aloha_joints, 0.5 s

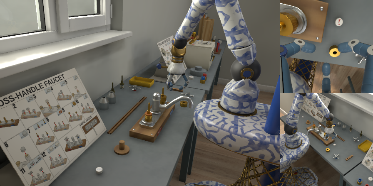R joints -6 21 -35 129 21 35 64, 372 -145 106, 1 0 -100, -32 -95 -1, 48, tips 0 -32 133, 28 16 133, -28 16 133. Torso joints 477. Base. Camera 127 1008 556, 33 -86 -38, -93 -37 5
[-0.102, 0.361, -0.608, 2.258, 0.370, 0.611, 1.112, 0.34, 0.000, -0.032, 0.133, 0.028, 0.016, 0.133, -0.028, 0.016, 0.133, 0.477, 0.000, 0.000, 0.000]

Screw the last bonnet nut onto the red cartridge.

[0.190, 0.379, -0.400, 2.301, 0.291, 0.502, 0.312, 0.34, 0.000, -0.031, 0.132, 0.029, 0.016, 0.133, -0.028, 0.016, 0.132, 0.477, 0.000, 0.000, 0.000]
